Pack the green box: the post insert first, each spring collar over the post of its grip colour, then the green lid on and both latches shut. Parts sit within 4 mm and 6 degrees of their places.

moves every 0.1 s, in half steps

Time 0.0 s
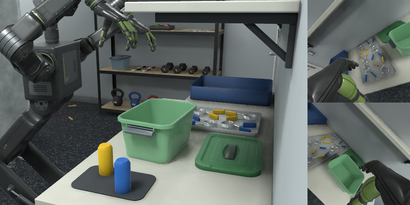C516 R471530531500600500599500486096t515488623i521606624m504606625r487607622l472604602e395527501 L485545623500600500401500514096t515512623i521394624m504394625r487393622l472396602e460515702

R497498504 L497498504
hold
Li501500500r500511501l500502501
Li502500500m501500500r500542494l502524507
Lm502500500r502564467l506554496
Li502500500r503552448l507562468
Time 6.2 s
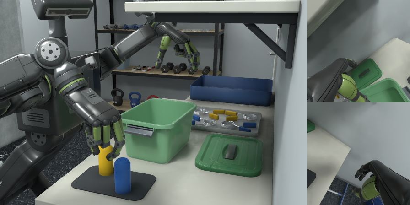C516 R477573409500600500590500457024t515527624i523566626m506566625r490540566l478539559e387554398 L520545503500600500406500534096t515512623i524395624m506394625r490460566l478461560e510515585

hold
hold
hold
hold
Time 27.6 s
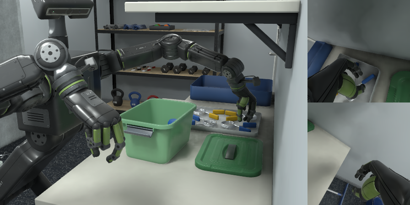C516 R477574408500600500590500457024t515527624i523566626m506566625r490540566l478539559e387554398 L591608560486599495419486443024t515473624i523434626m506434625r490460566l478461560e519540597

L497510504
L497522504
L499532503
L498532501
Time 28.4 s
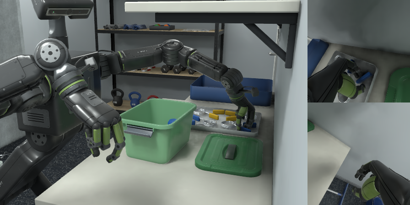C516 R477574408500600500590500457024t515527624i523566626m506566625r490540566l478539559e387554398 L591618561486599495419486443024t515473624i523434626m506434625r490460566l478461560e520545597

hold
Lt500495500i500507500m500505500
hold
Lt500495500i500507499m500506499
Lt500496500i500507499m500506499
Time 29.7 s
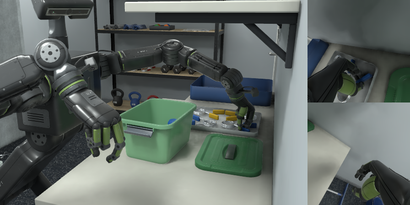C516 R477574408500600500590500457024t515527624i523566626m506566625r490540566l478539559e387554398 L591618561486599495419486443006t515465624i523445625m506444625r490460563l479461557e520545597

Ll500500498
Lr500500497l500500498
Lr500500497l501499498
L498494501
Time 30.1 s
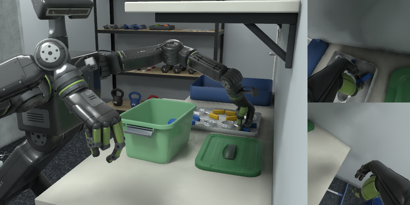C516 R477574408500600500590500457024t515527624i523566626m506566625r490540566l478539559e387554398 L591618561486599495419486443006t515465624i523445625m506444625r490460559l479460554e520545597

L498476501r500499497l500499498
L496456502500502500500
L487438500500514500500
L474428498500528500500t504476490m499513493r500499499l500499498
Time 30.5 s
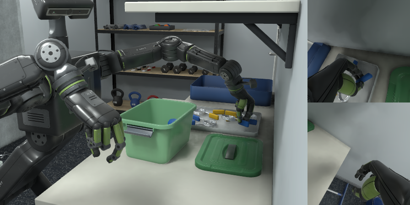C516 R477574408500600500590500457024t515527624i523566626m506566625r490540566l478539559e387554398 L589608560486599496415486449005t514464623i524444626m506443625r490459557l479459552e519542600

L463436495500542500500e475466547
L455452492500550500500e474476553
L452462491500554500500i497515494r499499499e474484553
L453464493500554500500e473490551
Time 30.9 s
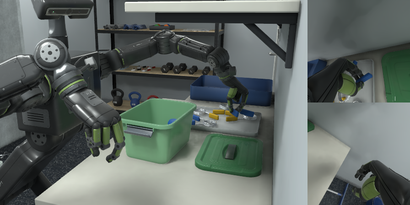C516 R477573408500600500590500457024t515527624i523566626m506566625r490540566l478539559e387554398 L580598558486599502402486484005t514464623i524444626m505443625r490458556l478458551e513536611

L453464493500554500500e474494545
L452464491500554500500e475498543
L452462491500554500500e476500540
L452464494500554500500e478502535
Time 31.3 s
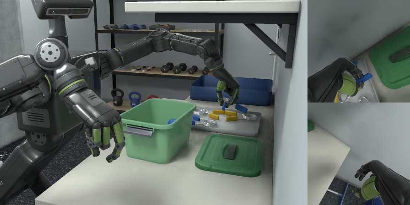C516 R477573408500600500590500457024t515527624i523566626m506566625r490540566l478539559e387554398 L570590557488599507404486524005t514464623i524444626m505443625r490458556l478458551e507536620

L452462491500554500500e478504532
L451464492501554502500e480502526
L451464492498554501500e483502523
L451468492498554501500e484504522
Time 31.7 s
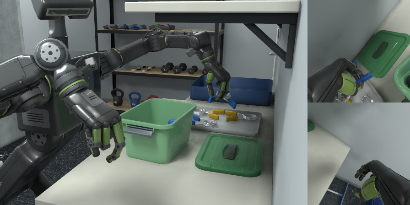C516 R477573408500600500590500457024t515527624i523566626m506566625r490540566l478539559e387554398 L559583554492599511422487561005t514464623i524444626m505443625r490458556l478458551e503536627

L451470492500554500500
L449472493500554500500
L446476492500554500500
L448480491500552500500t504477491i497516493m501514492r500499500
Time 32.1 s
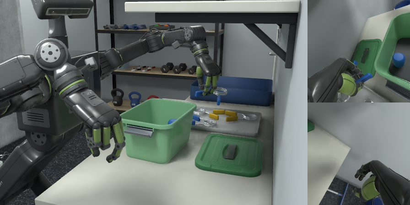C516 R477574408500600500590500457024t515527624i523566626m506566625r490540566l478539559e387554398 L548577552497599514453487587005t514464623i524444626m505443625r490458556l478458551e500538630

L445484491500554500500
L445486491500554500500e498500501
L443490492501554502500e498498501
L443492492501554502500
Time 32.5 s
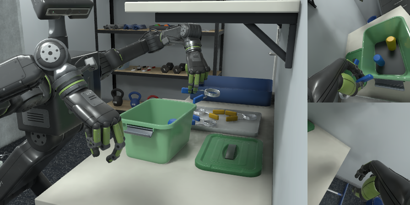C516 R477574408500600500590500457024t515527624i523566626m506566625r490540566l478539559e387554398 L537575550503599514491486599005t515465624i526446625m509443625r490457556l478458551e500538631

L442496492500554500500
L441498491498554501500
L442498492498554501500
L442498492500554500500e505494493
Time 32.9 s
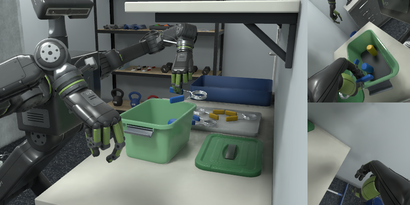C516 R477573408500600500590500457024t515527624i523566626m506566625r490540566l478539559e387554398 L524575548509599511532487594005t515465624i526446625m509443625r490457556l478458551e501539630

L441500491500552500500t505475490
L441500491500552500500
L446500492501550502500
L452498494501546502500
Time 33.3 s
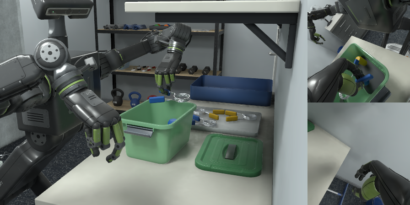C516 R477574408500600500590500457024t515527624i523566626m506566625r490540566l478539559e387554398 L512575545512599508565486574005t515465624i526446625m509443625r490457556l478458551e503538627

L461498496500536500500
L471498497498524501500
L484500499499512503500
hold
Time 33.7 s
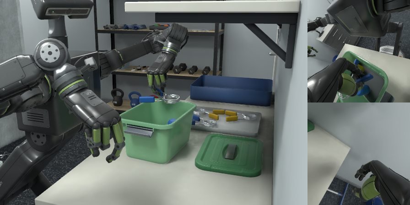C516 R477574408500600500590500457024t515527624i523566626m506566625r490540566l478539559e387554398 L507575544513599506576486563005t515465624i526446625m509443625r490457556l478458551e505538625

L501498502500500500500t506475490m496514492
hold
hold
hold
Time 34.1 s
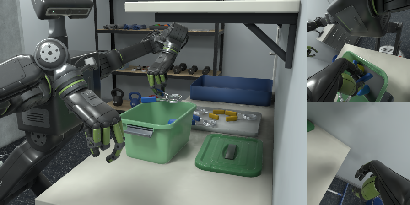C516 R477574408500600500590500457024t515527624i523566626m506566625r490540566l478539559e387554398 L507575544513599506576486563005t516465624i526446625m505444625r490457556l478458551e505538625

L498518501500498500500e497502506
L500540500500496500500e498510508
L500560500500494500500e498518510
L500570500498494501500
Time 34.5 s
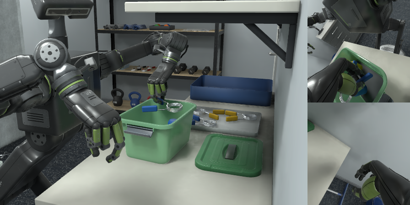C516 R477574408500600500590500457024t515527624i523566626m506566625r490540566l478539559e387554398 L507586544513599507574486566005t517465624i526446625m505444624r490457556l478458551e505540626

L500566500
L500558500499498498500
L498552501
L498552501
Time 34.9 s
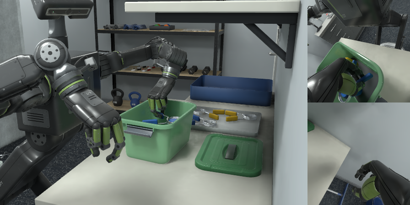C516 R477574408500600500590500457024t515527624i523566626m506566625r490540566l478539559e387554398 L507599544513599506573486567005t517465624i526446625m505445624r490457556l478458551e505545627

L498554501t503474490i494515493m501512494
L498556501e504514498
L496554502
L496548502
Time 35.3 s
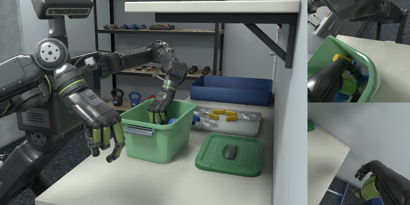C516 R477573408500600500590500457024t515527624i523566626m506566625r490540566l478539559e387554398 L507611544513599506573486567005t516465624i521445625m507445624r490457556l478458551e506549626

L498538501
L500528500
L500514500
L499504503t503474489i499514494m498510495
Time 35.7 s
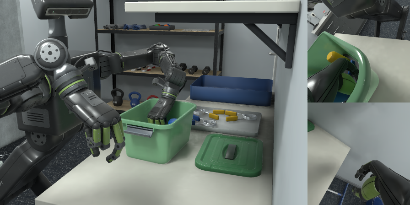C516 R477574408500600500590500457024t515527624i523566626m506566625r490540566l478539559e387554398 L507616544513599506573486567005t516466625i521446625m507446624r490457556l478458551e507552626

L499500503
hold
Lt502480492i499510496m500507496
Lt500493498i500504499m500503499
Lt500501500i500499500m501499500
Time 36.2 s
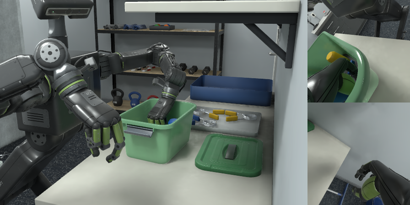C516 R477574408500600500590500457024t515527624i523566626m506566625r490540566l478539559e387554398 L507617544513599506573487567007t516467625i522445625m506445624r490457556l478458551e507552626

Lt500503500i500497500m500497500
Lt500504500i500495500m500495500
Lt500504500i500491500m500492501r500501502l500502504
Lt500502500i501493500r500502506l500501503
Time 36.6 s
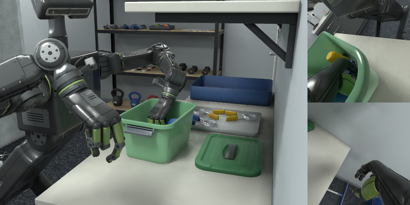C516 R477574408500600500590500457024t515527624i523566626m506566625r490540566l478539559e387554398 L507617544513599506573486567018t516471625i522438625m506439624r490458557l478459552e507552626

Lt499500500i502496500r500501504l501502506
L498494501l501501503
L498476501r500502504l500500502
L499454503t500499500l500500502
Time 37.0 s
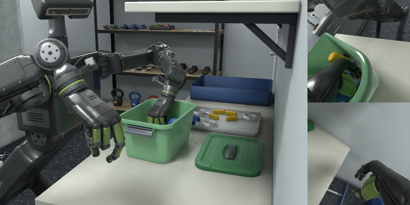C516 R477574408500600500590500457024t515527624i523566626m506566625r490540566l478539559e387554398 L507613544513599506573486567020t515471625i524436625m506436625r490460563l478460556e507552626

L501428502
L500408500r500500502e494462501
L498394501l500500502e494456497
L499392503r500499501e494460497
